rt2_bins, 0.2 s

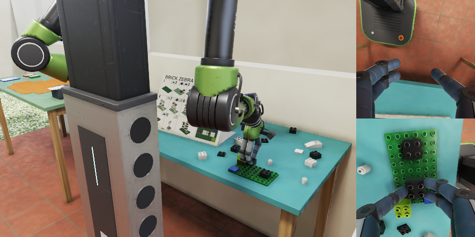R 370 -150 60, -4 0 -100, -100 -2 4, 25, tips 0 -21 144, 12 21 146, -12 21 146. L 131 270 137, -1 0 -100, -8 100 0, 50, tips 0 34 145, 12 -33 146, -12 -33 146. Base. Camera -503 -606 581, 68 64 -35, 68 -73 -2

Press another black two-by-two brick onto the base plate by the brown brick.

0 127 129 118 125 127 130 234 128 128 128 128 128 128 128 128 128 128 128 128 128 128 128 155 128 128 128 128 128 128 128 128 128 128 128 128
